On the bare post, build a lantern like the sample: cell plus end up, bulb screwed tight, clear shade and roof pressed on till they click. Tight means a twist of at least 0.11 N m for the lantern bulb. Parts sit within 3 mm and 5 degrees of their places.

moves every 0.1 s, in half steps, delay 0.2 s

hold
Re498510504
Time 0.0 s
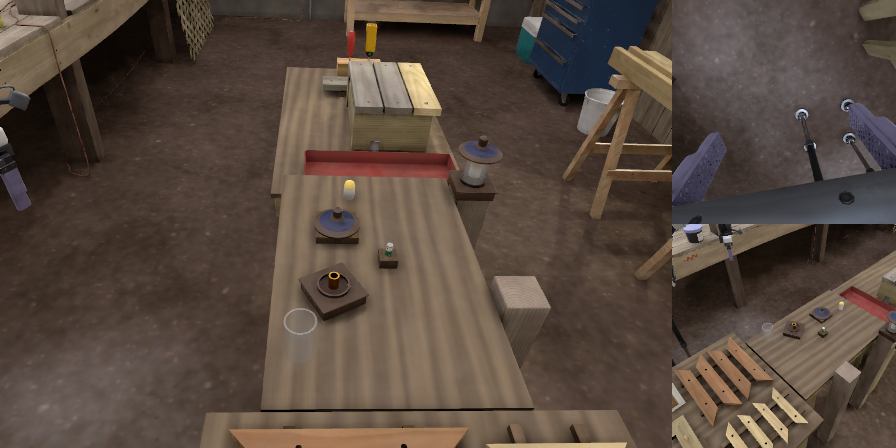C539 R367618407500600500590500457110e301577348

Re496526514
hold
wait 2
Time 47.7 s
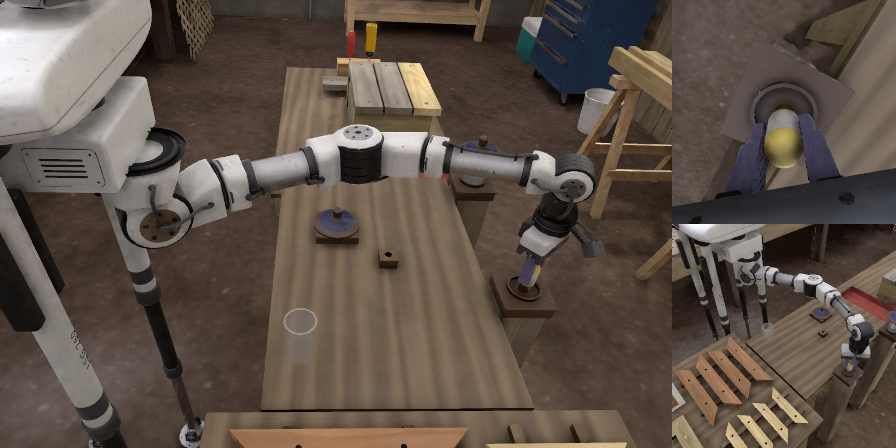C539 R604658412500600500419500441028e517606434

R500500500498616501500
R500502500498616501500
R499502498500616500500
R499502498499616498500e500498503
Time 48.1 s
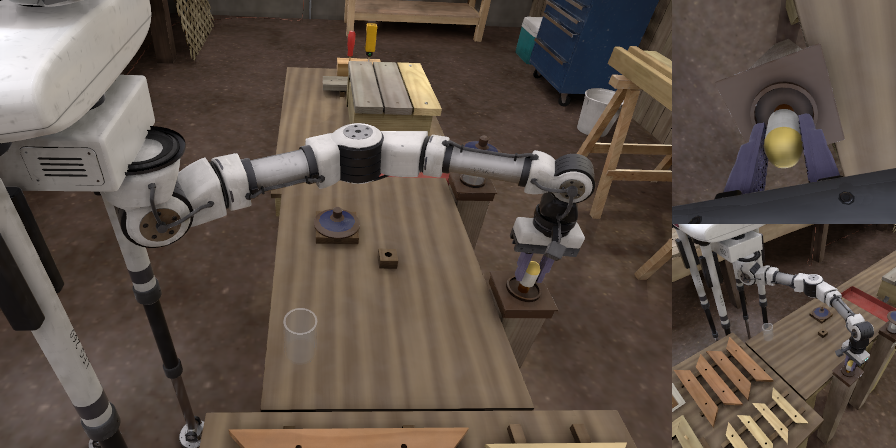C539 R604659412500600500402500517028e517606434

R500502500498616501500
R500502500498618501500
R500502500500618500500e503500500
R500502500500592500500
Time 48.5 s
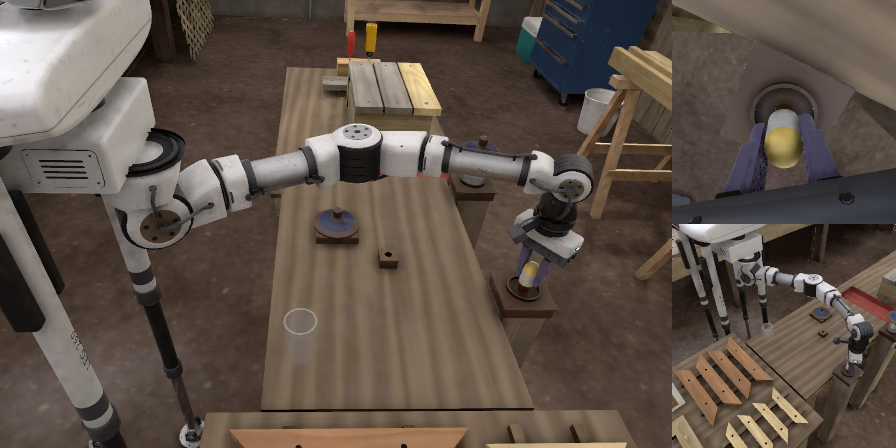C539 R604659412500600500444500583028e517606434

R500500500500550500500
hold
hold
hold
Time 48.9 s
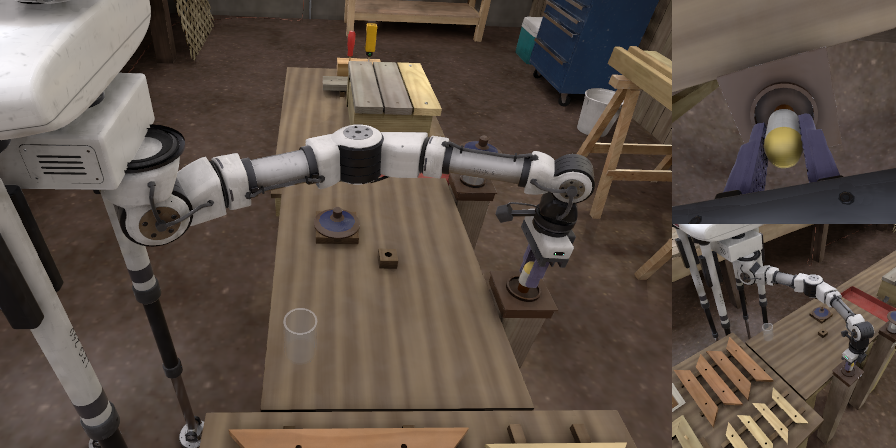C539 R604659412500600500502500600028e517607434

R500500500500500500513
hold
hold
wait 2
R500500500
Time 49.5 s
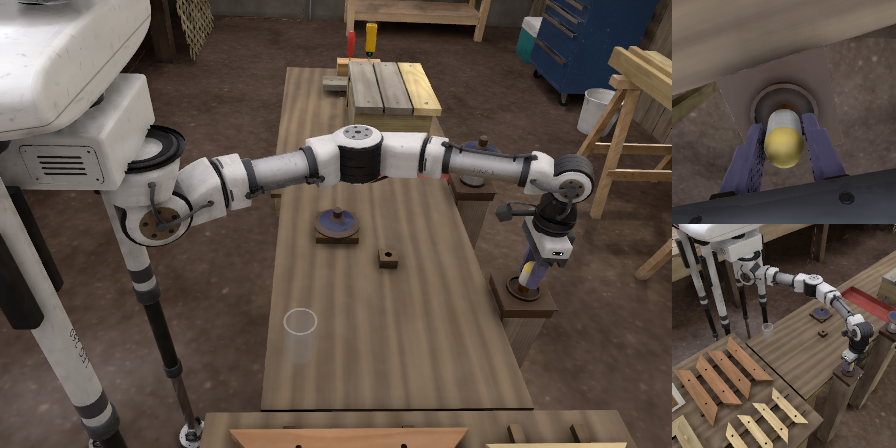C539 R604659412500600500504500600040e517607434

R500500500500476500500
R500500500500432500500
R500500500500398500500e500498500
R500500500501386502500
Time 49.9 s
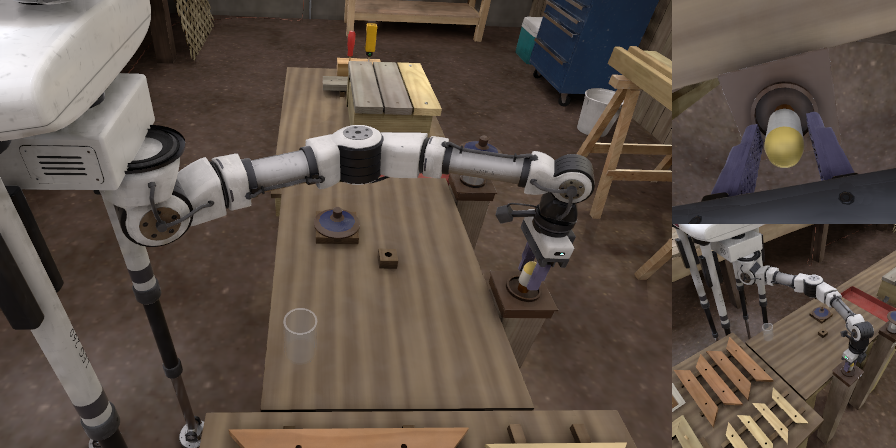C539 R604659411500600500493500600041e517607434

R500500500501384502500
R500500500500384500500e498496501
R500500500500384500500
R500498500500384500500
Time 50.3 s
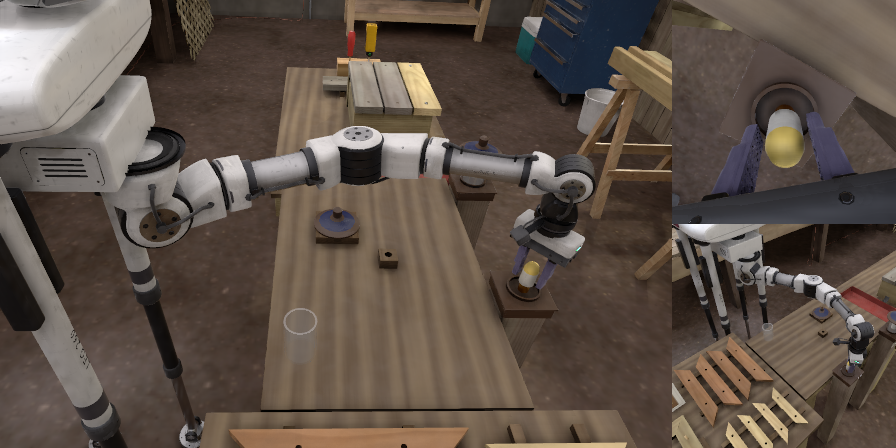C539 R604659411500600500425500566041e517607434

R499500498500382500500e503498500
R500502500500382500500
R501500502500384500500
R500500500501384502500e502500496
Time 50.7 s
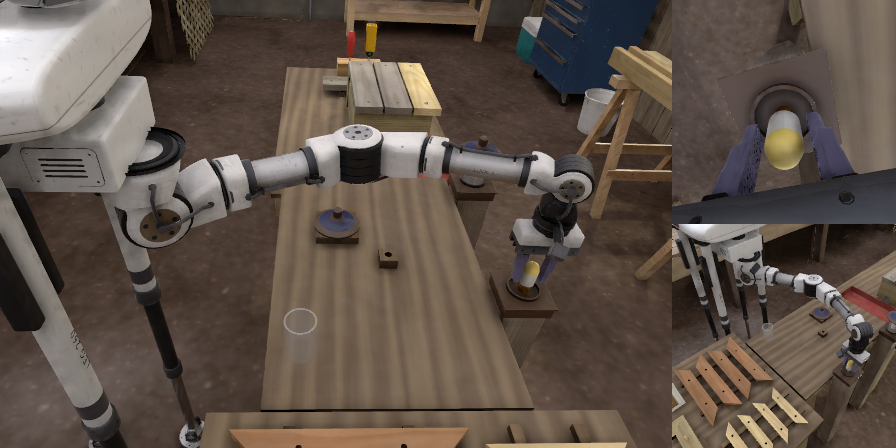C539 R604659411500600500400500491041e517607434

R500500500501384502500
R500500500500384500500e498494501
R500502500500384500500
R500498500500384500500
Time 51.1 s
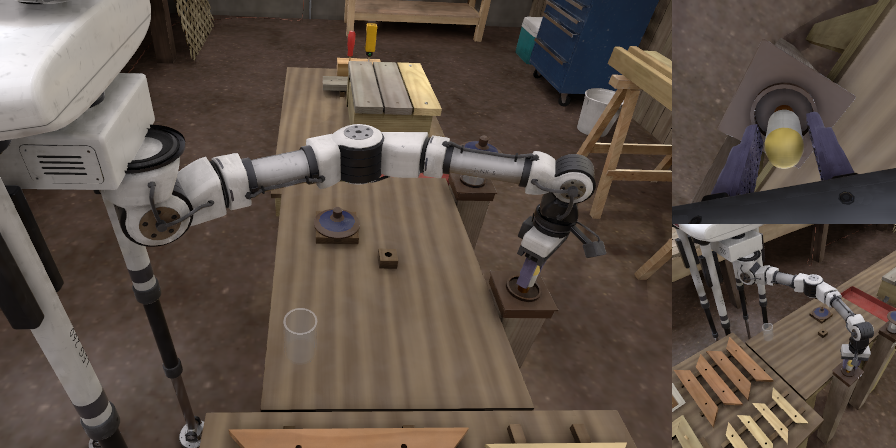C539 R604659411500600500437500422041e517606434

R499498498498382501500e500494500
R500500500500382500500
R501500502501384502500
R500500500501384502500
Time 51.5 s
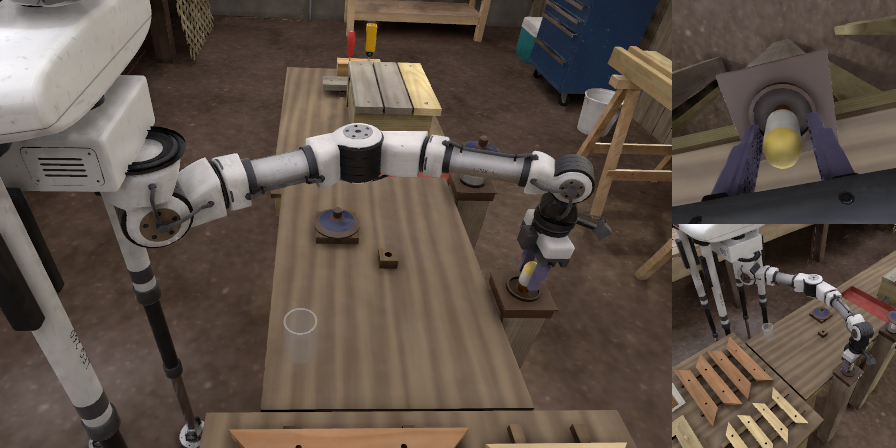C539 R604659411500600500513500401041e517606434

R500500500500384500500e497494503
R499500498500384500500
R500498500500384500500
R500500500500384500500
